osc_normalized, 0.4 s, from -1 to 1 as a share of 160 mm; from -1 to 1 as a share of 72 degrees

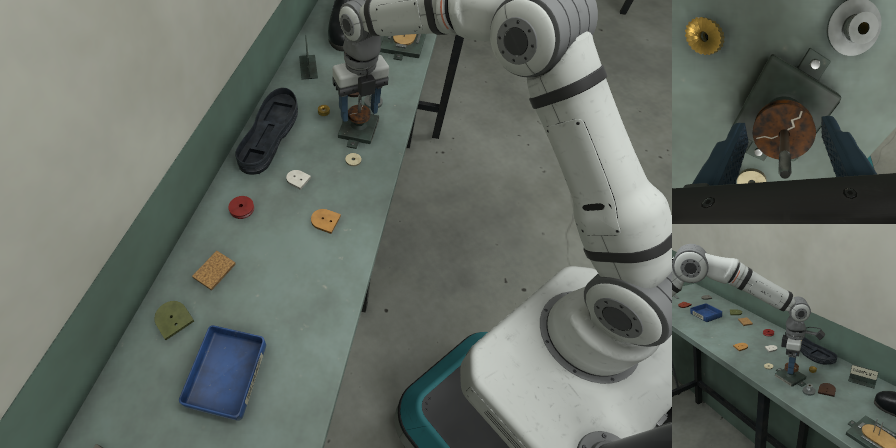R 700 0 55, 0 0 -100, -30 -95 0, 63. Camera 105 509 736, 46 -33 -82, -60 -80 -1

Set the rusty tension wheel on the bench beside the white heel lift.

[0.001, 0.000, 0.002, 0.000, 0.000, 0.000, 0.15]
